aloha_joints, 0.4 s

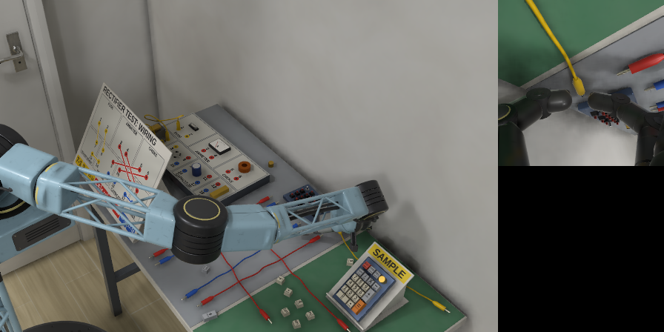R joints 63 95 78 54 -55 69 -156, 827 -402 23, 23 46 -86, -77 63 13, 18, tips 0 -23 157, 30 121 160, 0 18 159, -30 121 160. Torso joints 580. Base. Camera -204 -1207 1358, 49 58 -65, 76 -64 1
[1.095, 1.665, 1.354, 0.943, -0.966, 1.211, -2.730, 0.12, 0.000, -0.023, 0.157, 0.030, 0.121, 0.160, 0.000, 0.018, 0.159, -0.030, 0.121, 0.160, 0.580, 0.000, 0.000, 0.000]

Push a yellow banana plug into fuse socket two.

[1.083, 1.684, 1.344, 0.917, -0.965, 1.202, -2.750, 0.12, 0.000, -0.022, 0.157, 0.030, 0.125, 0.156, 0.000, 0.020, 0.160, -0.030, 0.124, 0.157, 0.580, 0.000, 0.000, 0.000]
